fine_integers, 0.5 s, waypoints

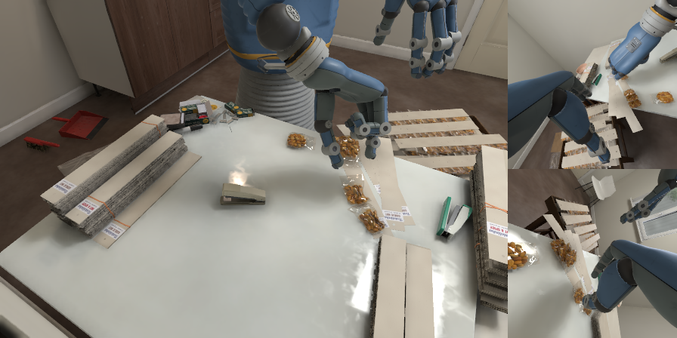R 876 -110 92, 54 4 -84, -8 100 -1, 35, tips 26 32 198, 27 117 200, 11 70 120, -19 65 107. L 679 91 214, 0 0 -100, -100 0 0, 154, tips 27 17 196, 37 -167 198, 7 -168 200, -22 -169 194. Camera 1336 -459 567, -69 18 -70, 26 97 -1
87619,-11005,9154,-1049,25649,215,3521,2647,3229,19831,2701,11693,20011,1102,6987,12003,-1864,6483,10663,67863,9055,21362,22194,-22196,-55,15360,2651,1731,19639,3708,-16707,19849,706,-16769,19955,-2205,-16855,19366

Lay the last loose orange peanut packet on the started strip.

73694,-16577,8154,-8973,25424,2110,3477,2668,3217,19829,2684,11705,20006,1056,6995,11958,-1861,6415,10603,67924,9060,21346,22221,-22207,-31,15360,2651,1731,19639,3708,-16707,19849,706,-16769,19955,-2205,-16855,19366
